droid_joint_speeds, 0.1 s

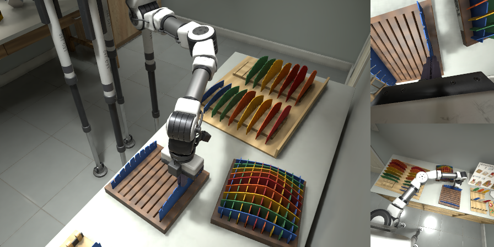R joints 16 96 100 59 80 84 19, 706 -470 924, 0 0 -100, 100 -7 0, 1. Torso joints 667. Base. Camera 965 -888 1631, -37 62 -69, 85 52 1

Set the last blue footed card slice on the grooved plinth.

[0.01, -0.05, 0.03, 0.00, 0.03, -0.05, -0.01, 1.00, 0.000, 0.000, 0.000, 0.00]
